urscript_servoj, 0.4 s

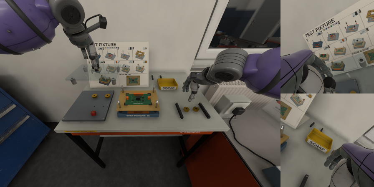R joints 139 62 -106 116 62 -67 66, 555 -238 102, 0 0 -100, 100 -8 0, 55, tips 15 11 124, 24 82 126, 7 82 126, -10 40 66. L joints 138 44 -85 96 67 -93 70, 608 204 230, 0 0 -100, -93 -36 0, 22, tips 15 -28 124, 24 -64 125, 5 -65 125, -10 -42 56. Torso joints 317. Base. Head 0 40. Camera 200 0 407, 76 0 -65, 0 -100 0
servoj([2.4307, 1.0804, -1.8557, 2.0187, 1.0837, -1.1610, 1.1500]) # right
rq_move(108) # right
set_thumb([0.015, 0.011, 0.124]) # right
set_index([0.024, 0.082, 0.126]) # right
set_middle([0.007, 0.082, 0.126]) # right
set_ring([-0.010, 0.040, 0.066]) # right
servoj([2.4159, 0.7739, -1.4751, 1.6840, 1.1713, -1.6177, 1.2159]) # left
rq_move(197) # left
set_thumb([0.015, -0.028, 0.124]) # left
set_index([0.024, -0.064, 0.125]) # left
set_middle([0.005, -0.065, 0.125]) # left
set_ring([-0.010, -0.042, 0.056]) # left
set_torso([0.317])
set_base([0.000, 0.000, 0.0000])
set_head([0.0006, 0.7041])

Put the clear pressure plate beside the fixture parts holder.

servoj([2.4272, 1.0803, -1.8575, 2.0191, 1.0796, -1.1588, 1.1523]) # right
rq_move(109) # right
set_thumb([0.015, 0.012, 0.124]) # right
set_index([0.024, 0.082, 0.125]) # right
servoj([2.2919, 0.9179, -1.5105, 1.6729, 1.0930, -1.4375, 1.1150]) # left
rq_move(236) # left
set_thumb([0.018, -0.058, 0.112]) # left
set_index([0.021, -0.047, 0.120]) # left
set_middle([0.005, -0.050, 0.118]) # left
set_ring([-0.010, -0.042, 0.057]) # left
set_torso([0.319])
set_base([0.000, 0.000, -0.0006])
